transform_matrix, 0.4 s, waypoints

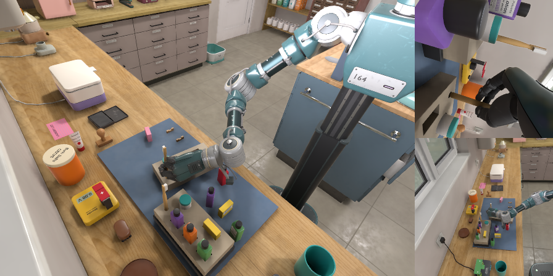R 581 -383 112, 4 -89 -44, 100 3 5, 6, tips 14 36 124, 23 57 126, 6 57 125, -10 43 56, -22 42 51. Camera 880 -25 696, -59 -41 -70, -61 79 6
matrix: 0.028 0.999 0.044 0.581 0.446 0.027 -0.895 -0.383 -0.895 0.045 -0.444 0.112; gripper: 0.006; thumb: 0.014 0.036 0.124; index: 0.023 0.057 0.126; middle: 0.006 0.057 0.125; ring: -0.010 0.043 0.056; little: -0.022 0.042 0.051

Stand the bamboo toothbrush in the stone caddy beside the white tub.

matrix: 0.013 0.999 0.037 0.580 0.451 0.027 -0.892 -0.383 -0.893 0.029 -0.450 0.103; gripper: 0.000; thumb: 0.018 0.050 0.119; index: 0.022 0.048 0.122; middle: 0.006 0.053 0.123; ring: -0.010 0.041 0.057; little: -0.021 0.041 0.051
